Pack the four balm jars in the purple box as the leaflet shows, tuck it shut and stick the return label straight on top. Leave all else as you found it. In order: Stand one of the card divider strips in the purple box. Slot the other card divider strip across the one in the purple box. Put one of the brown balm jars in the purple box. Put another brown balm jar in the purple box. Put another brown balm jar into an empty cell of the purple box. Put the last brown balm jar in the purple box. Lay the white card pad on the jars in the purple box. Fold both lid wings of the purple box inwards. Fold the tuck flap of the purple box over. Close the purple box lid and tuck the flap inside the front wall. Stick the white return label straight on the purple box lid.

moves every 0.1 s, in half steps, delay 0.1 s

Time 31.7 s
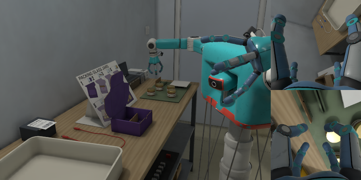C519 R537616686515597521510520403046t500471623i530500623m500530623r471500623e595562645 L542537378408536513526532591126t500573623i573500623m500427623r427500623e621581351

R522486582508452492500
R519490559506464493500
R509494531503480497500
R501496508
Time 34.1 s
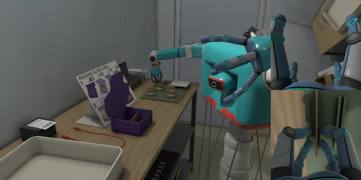C519 R539639696513595528537522410027t500480623i520500623m500519623r480500623e592573644 L542537378408536513526532591126t500573623i573500623m500427623r427500623e621581351

hold
Rm500501500
R503496501
hold
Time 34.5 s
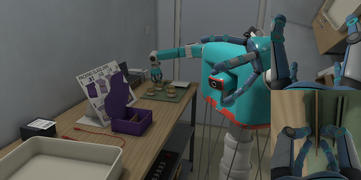C519 R539639696513595528537521410028t500479623i521500623m500520623r480500623e593573644 L542537378408536513526532591126t500573623i573500623m500427623r427500623e621581351

R502498499
hold
hold
hold
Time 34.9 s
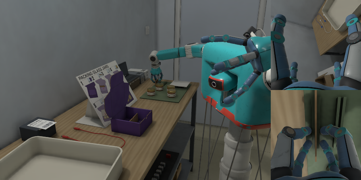C519 R540639696513595528537521410028t500479623i521500623m500521623r480500623e593573644 L542537378408536513526532591126t500573623i573500623m500427623r427500623e621581351

Rt500503500i496500500m500496500r504500500
Rt500504500i495500500m500495500r505500500
Rt500504500i495500500m500495500r505500500
Rt500504500i494500500m500494500r505500500
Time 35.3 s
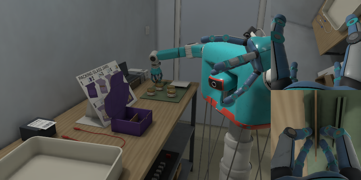C519 R540639696513595528537521410021t500483623i517500623m500517623r483500623e593573644 L542537378408536513526532591126t500573623i573500623m500427623r427500623e621581351

Rt500504500i494500500m500494500r505500500
Rt500504501i494500500m500494500r506500500
Rt500504501i494500500m500494500r506500500
Rt500505500i494500500m500494500r506500500
